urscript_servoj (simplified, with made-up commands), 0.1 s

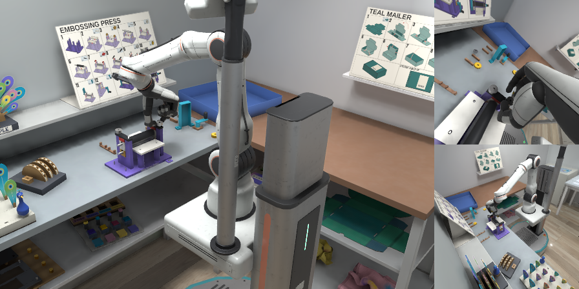R joints -7 -2 119 -63 83 84, 500 -81 135, 0 0 -100, 9 -100 0, 14, tips 24 40 155, 25 89 156, 9 62 98, -14 58 84, -32 58 77. Torso joints 401. Base. Camera -752 971 889, 60 -66 -46, -73 -68 2
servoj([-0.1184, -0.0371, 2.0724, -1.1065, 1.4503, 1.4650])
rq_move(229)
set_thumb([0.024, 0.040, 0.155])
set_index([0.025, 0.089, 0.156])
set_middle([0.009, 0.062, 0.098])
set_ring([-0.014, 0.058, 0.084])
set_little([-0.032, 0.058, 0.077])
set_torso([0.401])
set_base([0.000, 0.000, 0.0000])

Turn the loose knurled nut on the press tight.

servoj([-0.1687, -0.0446, 2.0798, -1.1096, 1.4843, 1.4915])
rq_move(236)
set_thumb([0.025, 0.045, 0.154])
set_middle([0.009, 0.062, 0.099])
set_ring([-0.014, 0.057, 0.087])
set_little([-0.031, 0.057, 0.078])
set_base([0.000, 0.000, -0.0004])
